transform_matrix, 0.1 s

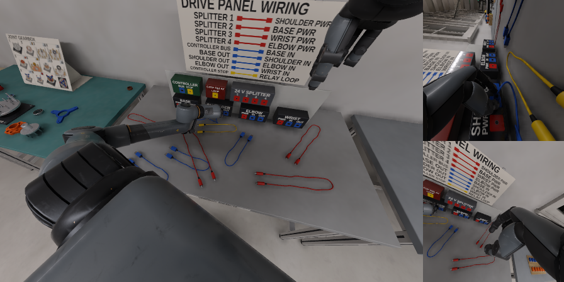R 433 25 446, 0 0 -100, 100 0 0, 16, tips 17 24 124, 26 69 125, 6 44 75, -13 40 67. L 604 351 49, 74 20 -64, -45 86 -24, 1, tips 13 -33 122, 24 -56 124, 6 -45 64, -13 -42 57. Base. Head 35 54. Camera 106 42 584, 49 34 -80, 58 -82 0
right matrix: 0.000 1.000 0.002 0.433 1.000 0.000 0.001 0.025 0.001 0.002 -1.000 0.446; gripper: 0.016; thumb: 0.017 0.024 0.124; index: 0.026 0.069 0.125; middle: 0.006 0.044 0.075; ring: -0.013 0.040 0.067
left matrix: -0.502 -0.445 0.741 0.604 -0.464 0.862 0.204 0.351 -0.730 -0.241 -0.640 0.049; gripper: 0.001; thumb: 0.013 -0.033 0.122; index: 0.024 -0.056 0.124; middle: 0.006 -0.045 0.064; ring: -0.013 -0.042 0.057
base: 0.000 0.000 0.000
head: 0.615 0.934

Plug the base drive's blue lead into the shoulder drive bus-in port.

right matrix: 0.000 1.000 -0.001 0.437 1.000 0.000 0.000 0.026 0.000 -0.001 -1.000 0.444; index: 0.025 0.069 0.125
left matrix: -0.501 -0.443 0.744 0.604 -0.458 0.864 0.207 0.351 -0.734 -0.237 -0.636 0.049; thumb: 0.013 -0.032 0.122; index: 0.024 -0.057 0.124
base: 0.000 0.000 -0.001
